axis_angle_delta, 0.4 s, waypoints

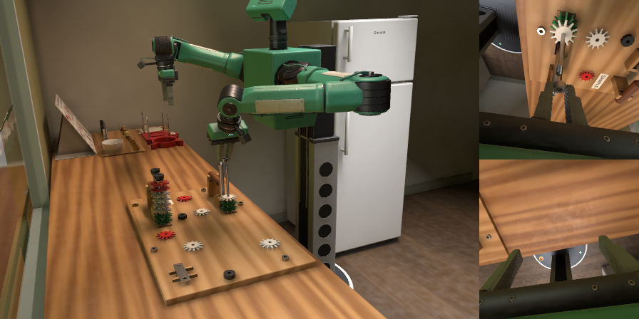R 492 -86 311, 0 0 -100, 0 -100 0, 110. L 415 400 198, 1 -46 -89, 100 5 -1, 17. Base. Camera 768 1620 580, -30 -91 -30, -94 32 -4

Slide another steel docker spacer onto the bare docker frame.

right position: 0.1 0.0 -0.1; rotation: -0.93 0.32 -0.18 0.1
left position: -0.3 0.9 -0.2; rotation: 0.57 0.64 0.51 0.8; gripper: 0.0
base: 0.0 0.0 0.0
